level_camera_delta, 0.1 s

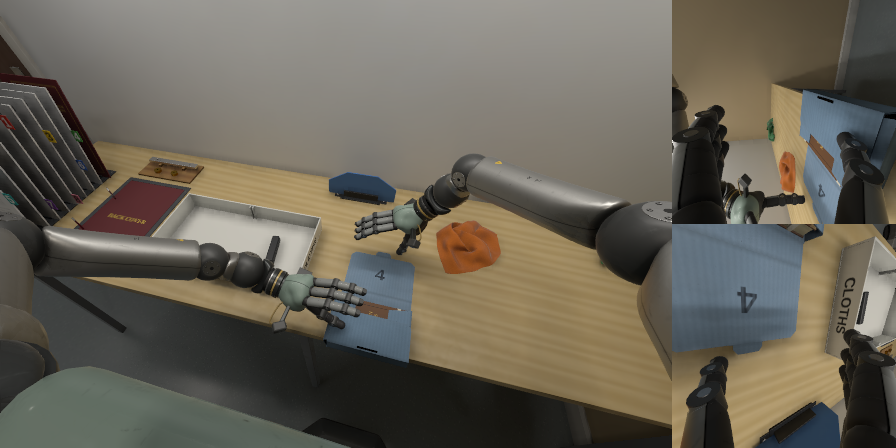R 125 623 481, -57 82 4, -82 -57 6, 126, tips 0 -76 145, 23 74 147, 0 74 147, -23 74 147. L 21 581 254, 92 23 -32, -22 97 8, 126, tips 0 72 146, 23 -74 147, 0 -74 146, -23 -74 147. Base. Camera 698, 0 75 66, 100 0 0

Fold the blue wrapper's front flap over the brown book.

R501501501500500500499t500501500i500500500m500500501 L498510501500499501500t500529483i500501500m500500500r500500500 B500500500
